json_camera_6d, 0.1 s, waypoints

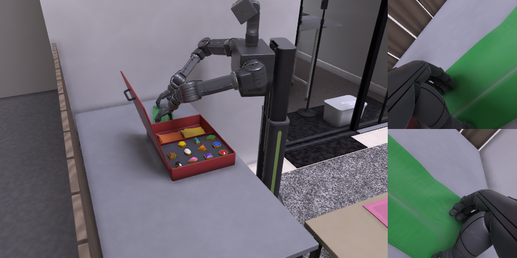R -186 -141 2101, -1 87 50, -100 4 -8, 60, tips 12 1 104, 18 74 105, 3 73 105, -11 74 102, -23 73 92. L -172 -38 1925, -1 86 50, 100 -3 8, 60, tips 12 -1 105, 18 -74 106, 3 -74 105, -11 -74 102, -23 -75 92. Base. Camera 951, -2 -86 -51
{"right": {"position": [-0.186, -0.141, 2.101], "rotation": [0.086, 0.499, -0.862, -0.996, 0.037, -0.078], "gripper": 0.060, "thumb": [0.012, 0.001, 0.104], "index": [0.018, 0.074, 0.105], "middle": [0.003, 0.073, 0.105], "ring": [-0.011, 0.074, 0.102], "little": [-0.023, 0.073, 0.092]}, "left": {"position": [-0.172, -0.038, 1.925], "rotation": [-0.085, -0.503, 0.860, 0.996, -0.032, 0.080], "gripper": 0.060, "thumb": [0.012, -0.001, 0.105], "index": [0.018, -0.074, 0.106], "middle": [0.003, -0.074, 0.105], "ring": [-0.011, -0.074, 0.102], "little": [-0.023, -0.075, 0.092]}, "base": [0.000, 0.000, 0.000]}

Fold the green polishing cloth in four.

{"right": {"position": [-0.186, -0.140, 2.103], "rotation": [0.079, 0.507, -0.859, -0.997, 0.031, -0.073], "gripper": 0.061, "thumb": [0.013, 0.001, 0.105], "index": [0.018, 0.074, 0.105], "middle": [0.003, 0.074, 0.105], "ring": [-0.011, 0.074, 0.102], "little": [-0.023, 0.073, 0.092]}, "left": {"position": [-0.173, -0.036, 1.925], "rotation": [-0.091, -0.502, 0.860, 0.996, -0.038, 0.083], "gripper": 0.056, "thumb": [0.013, -0.006, 0.105], "index": [0.018, -0.074, 0.106], "middle": [0.003, -0.074, 0.105], "ring": [-0.011, -0.074, 0.102], "little": [-0.023, -0.075, 0.092]}, "base": [0.000, 0.000, 0.000]}
